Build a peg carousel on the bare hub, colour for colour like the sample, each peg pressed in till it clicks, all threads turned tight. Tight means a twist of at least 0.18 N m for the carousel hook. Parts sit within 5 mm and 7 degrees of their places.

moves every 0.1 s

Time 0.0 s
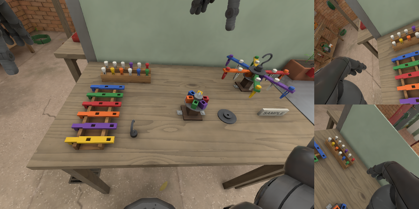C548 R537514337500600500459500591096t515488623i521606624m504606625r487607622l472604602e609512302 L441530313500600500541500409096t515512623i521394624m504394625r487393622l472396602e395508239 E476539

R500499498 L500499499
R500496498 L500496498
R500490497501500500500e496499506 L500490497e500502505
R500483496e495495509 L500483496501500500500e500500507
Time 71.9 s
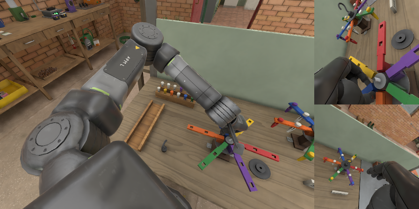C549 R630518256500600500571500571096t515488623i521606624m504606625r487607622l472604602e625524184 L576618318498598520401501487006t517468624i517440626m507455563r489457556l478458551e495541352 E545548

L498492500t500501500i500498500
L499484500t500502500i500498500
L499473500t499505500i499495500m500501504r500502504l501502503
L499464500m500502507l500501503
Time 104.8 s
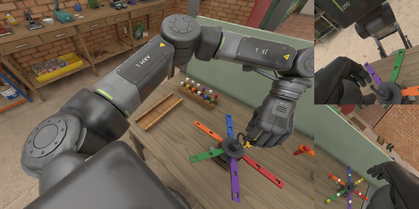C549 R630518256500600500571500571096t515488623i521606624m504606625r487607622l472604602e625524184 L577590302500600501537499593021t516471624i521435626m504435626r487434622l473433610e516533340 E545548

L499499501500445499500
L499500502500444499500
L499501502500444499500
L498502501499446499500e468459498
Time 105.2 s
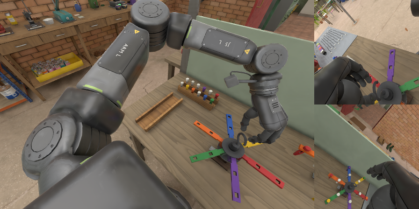C549 R630517256500600500571500571096t515488623i521606624m504606625r487607622l472604602e625524184 L578590302499600501457499590021t516471624i521435626m504435626r487434622l473433610e498525348 E545548

L498504501499448499500
L498508500500456499500
L498511499500467499500e512445458
L499511500500497500500e507493492
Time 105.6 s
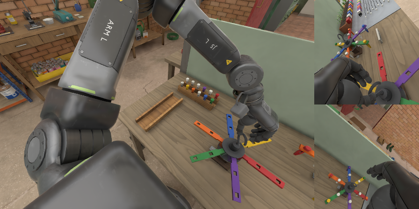C549 R630517256500600500571500571096t515488623i521606624m504606625r487607622l472604602e625524184 L577593302500600500411500546021t516471624i521435626m504435626r487434622l473433610e496502336 E545548

L500509500501529500500
L499506503500548500500
L499502504499554500500
L500500500499556500500t499500500
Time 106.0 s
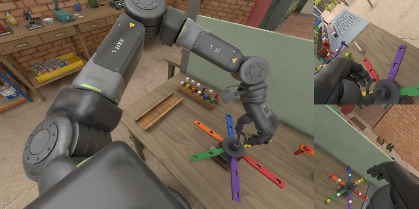C549 R630517256500600500571500571096t515488623i521606624m504606625r487607622l472604602e625523184 L577596302500600501451499587022t516471624i522434626m504435626r487434622l473433610e498525347 E545548

L500499496500557500500
L500499496500556499500i499502499
L499499497500555500500t498500500i499503499
L498499498500556500500t498499500
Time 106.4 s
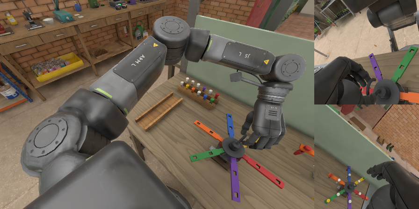C549 R630517256500600500571500571096t515488623i521606624m504606625r487607622l472604602e625524185 L577596302500600500532500595022t516472625i521435625m504435626r487434622l473433610e515536341 E545548

L497499498500556500500e541498466
L497499499501556500500
L497499499502555500500
Re500501499 L497499499501549500500t498498499e519508480
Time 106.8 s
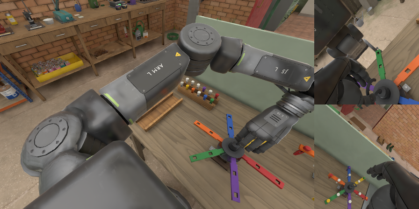C549 R630517256500600500571500571096t515488623i521606624m504606625r487607622l472604602e625524184 L577596301500600499591500541022t515472625i520435625m504435626r487434622l473433610e529536329 E545548

L497499499501540500500e511512489
L498500500501525500500i501501500
hold
hold
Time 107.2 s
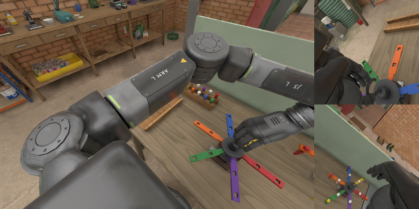C549 R630517256500600500571500571096t515488623i521606624m504606625r487607622l472604602e625524185 L577596301499600499600501503021t515471624i521436625m504435626r487434622l473433610e532539326 E545548

hold
L498499500501513499500t499499500e502492495
L497499500500527499500
L497498500500540500500e502486493
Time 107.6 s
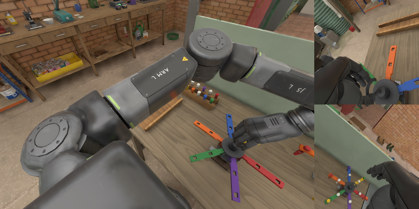C549 R630517256500600500571500571096t515488623i521606624m504606625r487607622l472604602e625524185 L576596301500600500599500483021t514471624i521436625m504435626r487434622l473433610e533536325 E545548

L497499501500548500500t500499500
L497499501500553500500i499500501
L497498502500553500500
L498499502500554499500e487475506
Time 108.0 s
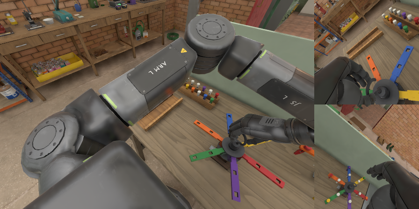C549 R629517256500600500571500571096t515488623i521606624m504606625r487607622l472604602e624523185 L576596302500600500560500420021t515471625i521435626m504435626r487434622l473433610e530530325 E545548

L498499502500554500500i500500499e483470507
L498499501500554500500
L498500501500553500500
L499499502500553500500e469498527
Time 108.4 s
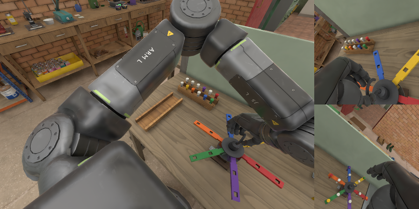C549 R630517256500600500571500571096t515488623i521606624m504606625r487607622l472604602e625524185 L576596302500600500484500401021t515471625i520435625m504435626r487434622l473433610e521521332 E545548

L499499502500554500500i501500500
L499499502500554500500
L500498502500553500500
L500499501500552500500e459508524
